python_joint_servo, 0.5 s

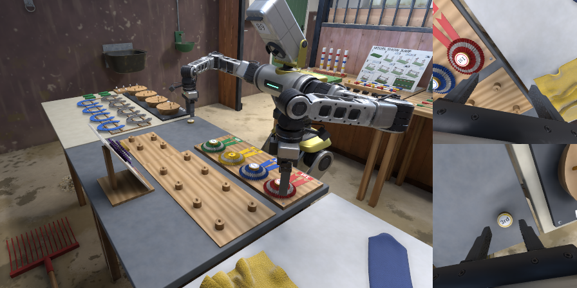R joints 117 80 -116 121 -86 89 44, 349 -344 54, 0 0 -100, -8 -100 0, 52. L joints 120 75 -109 95 -82 99 -21, 412 430 131, 1 0 -100, 65 76 1, 95. Torso joints 312. Base. Camera 849 867 537, -42 -78 -45, -88 47 0
right.servo_j([2.043, 1.401, -2.020, 2.111, -1.493, 1.546, 0.769])
right.gripper.move(0.052)
left.servo_j([2.096, 1.305, -1.900, 1.653, -1.427, 1.734, -0.368])
left.gripper.move(0.095)
torso.move(0.312)
base.move(0.000, 0.000, 0.000)

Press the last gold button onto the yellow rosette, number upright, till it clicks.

right.servo_j([1.998, 1.400, -2.039, 2.113, -1.534, 1.495, 0.774])
